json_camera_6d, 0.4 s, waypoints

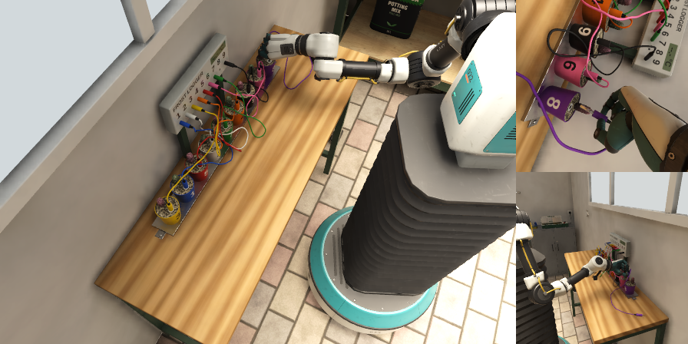R 32 -420 1323, -40 -50 77, -90 38 -22, 1, tips 18 35 106, 18 57 108, 7 45 62, -10 43 55, -22 42 50. Base. Camera 1064, -1 -51 -86
{"arm": {"position": [0.032, -0.420, 1.323], "rotation": [0.185, 0.777, 0.602, -0.898, 0.382, -0.217], "gripper": 0.001, "thumb": [0.018, 0.035, 0.106], "index": [0.018, 0.057, 0.108], "middle": [0.007, 0.045, 0.062], "ring": [-0.010, 0.043, 0.055], "little": [-0.022, 0.042, 0.050]}, "base": [0.000, 0.000, 0.000]}

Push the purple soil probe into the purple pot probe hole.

{"arm": {"position": [0.033, -0.421, 1.327], "rotation": [0.146, 0.680, 0.719, -0.899, 0.394, -0.190], "gripper": 0.000, "thumb": [0.020, 0.056, 0.092], "index": [0.023, 0.037, 0.092], "middle": [0.007, 0.045, 0.062], "ring": [-0.010, 0.043, 0.055], "little": [-0.021, 0.041, 0.051]}, "base": [0.000, 0.000, 0.000]}
